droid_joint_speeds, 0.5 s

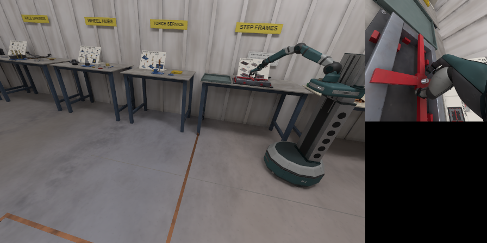R joints 52 60 64 16 -20, 526 -586 920, -11 -19 -98, 81 -59 2, 29, tips 16 17 124, 17 75 126, 6 45 63. Torso joints 675. Base. Camera 1084 1551 1313, 13 -87 -48, -98 -17 5

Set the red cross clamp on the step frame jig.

[0.00, -0.16, 0.00, 0.15, 0.02, 0.57, -0.002, -0.068, 0.010, -0.002, 0.070, 0.012, 0.000, -0.002, 0.008, -0.001, 0.000, 0.000, 0.000]
